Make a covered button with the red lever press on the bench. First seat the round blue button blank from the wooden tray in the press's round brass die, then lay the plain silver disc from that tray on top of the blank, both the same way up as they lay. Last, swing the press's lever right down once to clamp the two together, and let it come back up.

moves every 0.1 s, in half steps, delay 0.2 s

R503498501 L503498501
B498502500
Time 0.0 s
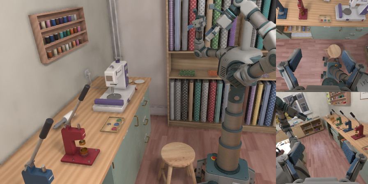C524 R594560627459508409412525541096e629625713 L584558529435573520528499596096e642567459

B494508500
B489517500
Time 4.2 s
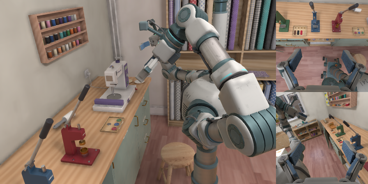C524 R506560512458508409413525542096e544625597 L495558413436574521529498596096e553567343

B516510499
B509505499
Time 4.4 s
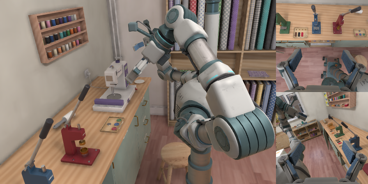C524 R500560510458508409413525542096e538625596 L490558411436574521529498596096e548567342

hold
hold
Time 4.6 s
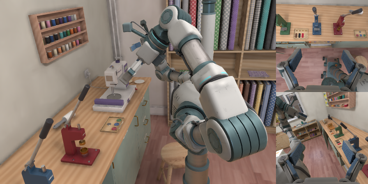C524 R498560510458508410413525543096e536625596 L487558411436573521529498596096e545567342

hold
hold
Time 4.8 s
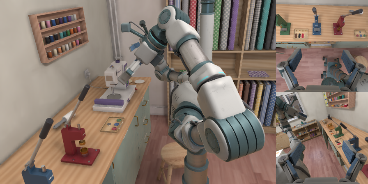C524 R499560510458508410413525542096e536625596 L488558412435573521529499596096e545567342

hold
hold
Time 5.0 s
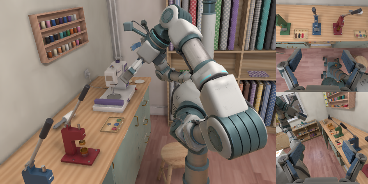C524 R500560511458508410413525543096e536625596 L489557412435573521529499596096e545567342

hold
hold
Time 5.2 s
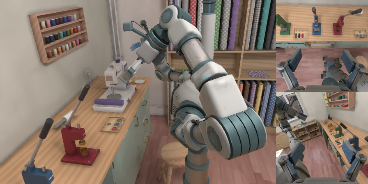C524 R499560511458508410413525542096e535625596 L488558412435573521529499596096e544567341

hold
hold
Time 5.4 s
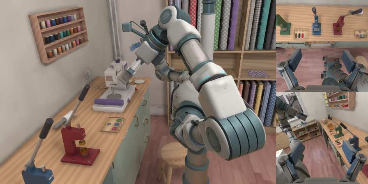C524 R499560510458508410413525542096e535625595 L488558412435573521529499596096e544567341

R499510507502502499460
R495526516504504498460
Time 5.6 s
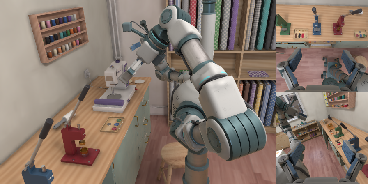C524 R499560510458508410413525543096e535625595 L488557412435573521529499596096e544567341

R490550532505508497460
R485570544507512496460
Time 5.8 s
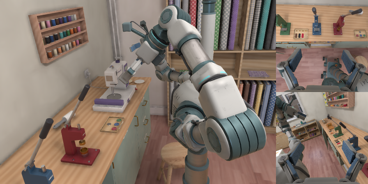C524 R498562512457509410414525544088e537627596 L488558412435573521529499596096e544567341

R482584552510514497473
R481590555512516496500
